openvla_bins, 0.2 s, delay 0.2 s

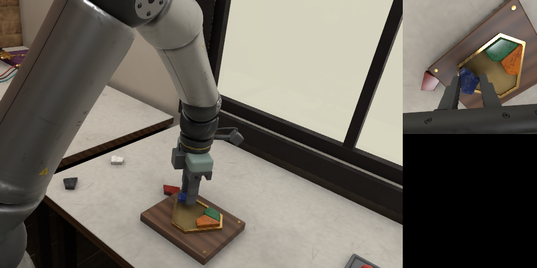R -28 134 812, -13 88 45, 31 47 -83, 30. Camera 544, 13 -88 -45

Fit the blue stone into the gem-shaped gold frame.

127 131 130 128 128 128 56
